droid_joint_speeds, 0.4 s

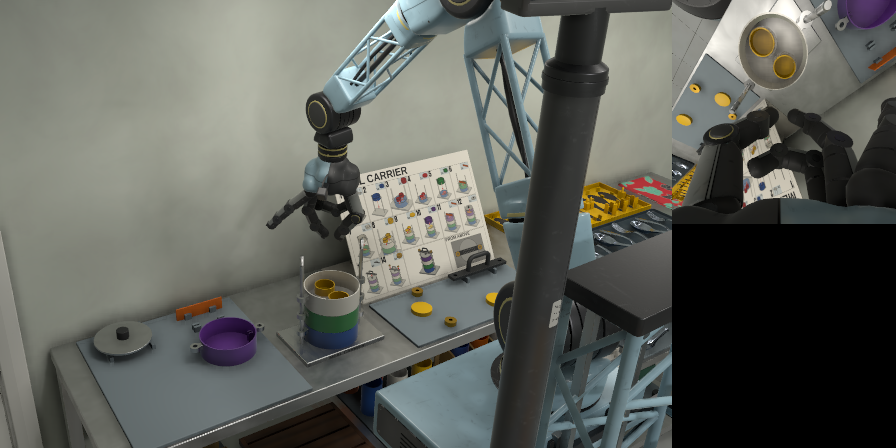R joints 11 25 12 110 -12 42 -33, 685 -29 236, 7 -5 -100, 75 66 2, 11, tips 0 -19 175, 30 123 158, 0 15 178, -30 -25 119. Torso joints 554. Base. Camera -506 774 972, 74 -50 -45, -56 -83 2

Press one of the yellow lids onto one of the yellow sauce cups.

[0.47, 0.08, 0.15, 0.00, 0.00, -0.01, -0.94, 0.93, 0.000, 0.000, 0.000, 0.000, 0.000, 0.000, 0.000, 0.000, 0.000, 0.000, 0.000, 0.000, 0.000, 0.000, 0.000, 0.000]
